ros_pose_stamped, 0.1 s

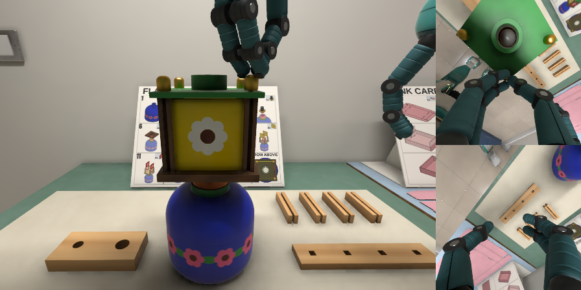R 422 -247 234, -1 0 -100, 69 72 -1, 50, tips 0 -34 146, 12 33 147, -12 33 147. L 438 -40 302, -1 0 -100, 71 -71 -1, 0, tips 0 7 146, 12 -6 147, -12 -5 147. Base. Head 0 17. Camera 199 0 283, 96 0 -30, 0 -100 0
right_pose: {position: {x: 0.4223, y: -0.2472, z: 0.2335}, orientation: {x: -0.373, y: -0.928, z: 0.002, w: 0.004}}
right_gripper: {position: 0.0499}
right_thumb: {thumb_x: 0.0000, thumb_y: -0.0343, thumb_z: 0.1456}
right_index: {index_x: 0.0115, index_y: 0.0325, index_z: 0.1467}
right_middle: {middle_x: -0.0115, middle_y: 0.0328, middle_z: 0.1466}
left_pose: {position: {x: 0.4376, y: -0.0397, z: 0.3020}, orientation: {x: -0.924, y: -0.382, z: 0.003, w: 0.001}}
left_gripper: {position: 0.0000}
left_thumb: {thumb_x: 0.0000, thumb_y: 0.0070, thumb_z: 0.1458}
left_index: {index_x: 0.0115, index_y: -0.0059, index_z: 0.1467}
left_middle: {middle_x: -0.0115, middle_y: -0.0052, middle_z: 0.1471}
base: {forward: 0.0000, left: 0.0000, turn_left: 0.000}
head: {pan: 0.000, tilt: 0.300}

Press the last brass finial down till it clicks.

right_pose: {position: {x: 0.4223, y: -0.2472, z: 0.2334}, orientation: {x: -0.373, y: -0.928, z: 0.002, w: 0.004}}
right_gripper: {position: 0.0498}
right_thumb: {thumb_x: 0.0000, thumb_y: -0.0344, thumb_z: 0.1456}
right_index: {index_x: 0.0115, index_y: 0.0329, index_z: 0.1467}
right_middle: {middle_x: -0.0115, middle_y: 0.0332, middle_z: 0.1466}
left_pose: {position: {x: 0.4376, y: -0.0397, z: 0.2960}, orientation: {x: -0.924, y: -0.382, z: 0.004, w: 0.001}}
left_thumb: {thumb_x: 0.0000, thumb_y: -0.0020, thumb_z: 0.1418}
left_index: {index_x: 0.0115, index_y: 0.0011, index_z: 0.1437}
left_middle: {middle_x: -0.0115, middle_y: 0.0018, middle_z: 0.1441}
base: {forward: 0.0000, left: -0.0001, turn_left: 0.000}
